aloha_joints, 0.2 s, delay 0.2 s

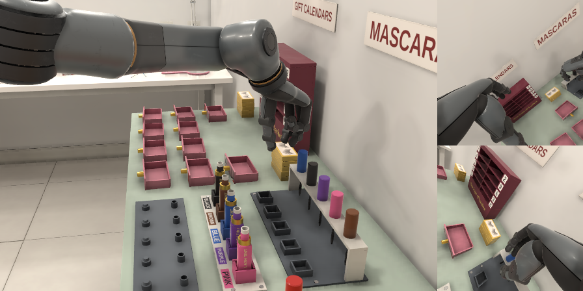R joints 54 58 -64 96 63 -46 22, 655 -158 126, -1 0 -100, 84 54 -1, 28, tips 17 24 124, 25 68 125, 6 69 125, -13 40 67. L joints 66 62 -41 127 63 -98 70, 543 113 391, 0 0 -100, -100 0 0, 96, tips 17 13 122, 29 -106 123, 6 -107 125, -18 -107 121. Torso joints 717. Base. Camera 442 -925 448, 11 91 -39, 99 -12 0
[1.160, 1.074, -0.722, 2.212, 1.093, -1.709, 1.222, 1.00, 0.017, 0.013, 0.122, 0.029, -0.106, 0.123, 0.006, -0.107, 0.125, -0.018, -0.107, 0.121, 0.947, 1.012, -1.121, 1.682, 1.095, -0.799, 0.381, 0.30, 0.017, 0.024, 0.124, 0.025, 0.068, 0.125, 0.006, 0.069, 0.125, -0.013, 0.040, 0.067, 0.717, 0.000, 0.000, 0.000]

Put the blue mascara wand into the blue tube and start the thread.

[1.160, 1.075, -0.721, 2.211, 1.093, -1.708, 1.221, 1.00, 0.017, 0.013, 0.122, 0.029, -0.106, 0.123, 0.006, -0.107, 0.125, -0.018, -0.107, 0.121, 1.005, 0.934, -1.117, 1.502, 1.306, -0.779, 0.061, 0.28, 0.017, 0.025, 0.124, 0.026, 0.069, 0.125, 0.006, 0.068, 0.125, -0.013, 0.040, 0.067, 0.717, 0.000, 0.000, 0.000]
